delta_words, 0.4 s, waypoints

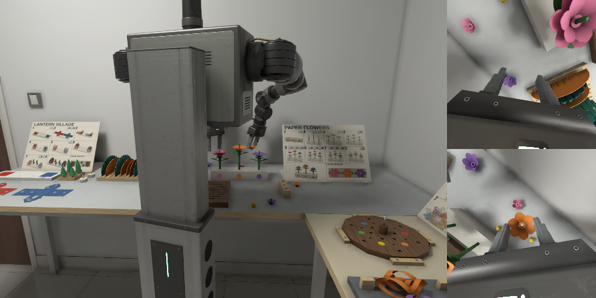R 158 334 1431, -25 94 23, 67 0 75, 49. L -52 339 1397, 0 100 0, -74 0 -67, 62. Base. Camera 474, 0 24 97, 100 1 0

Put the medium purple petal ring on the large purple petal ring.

R left 42 up 56 near 85 ccw 23 close 2 L left 33 down 54 away 76 tipaway 7 ccw 12 tipleft 8 B500500500
